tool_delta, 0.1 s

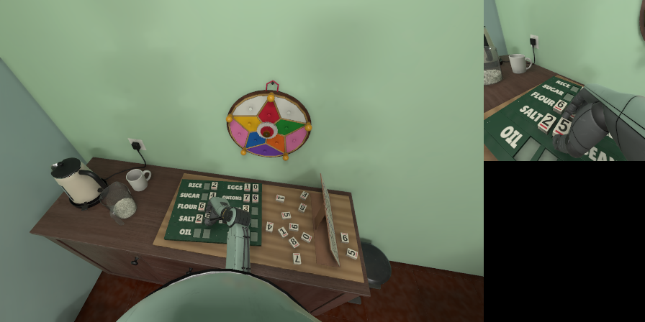R -153 907 460, -47 88 -6, -14 -1 99, 21, tips 20 29 148, 20 84 150, 8 54 76, -13 51 67. Base. Head -16 49. Camera 968, 0 75 66, 100 0 0

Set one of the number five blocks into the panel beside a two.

R498499502499500501485t501511498i501488498m500500501r500500500 B500500500
